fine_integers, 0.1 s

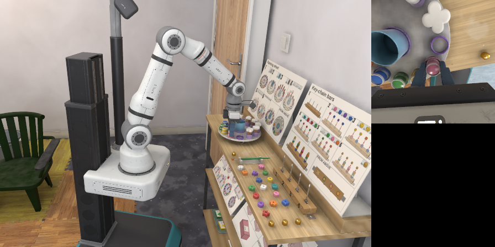R 468 246 51, 0 0 -100, 18 -98 0, 27. Base. Camera 473 -1038 655, -16 90 -41, 98 18 2
46820,24556,5103,31265,2768,-70,2700,0,0,0

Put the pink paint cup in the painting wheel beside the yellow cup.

46842,24638,4690,31267,2772,-87,2402,7,0,1
